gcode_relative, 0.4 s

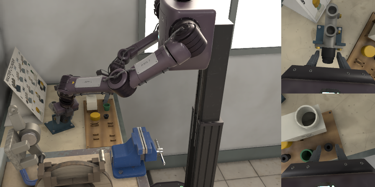R 369 -327 834, 32 -6 -95, -17 -99 0, 45. L 581 -76 884, 17 -34 -92, -89 -46 0, 56. Base. Camera 422 1439 1880, -12 -86 -49, -99 13 2

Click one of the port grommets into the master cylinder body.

T1 G91 G1 X-0.3 Y-0.1 Z-0.2 A0.2 B0.1 C0.0 S0.0
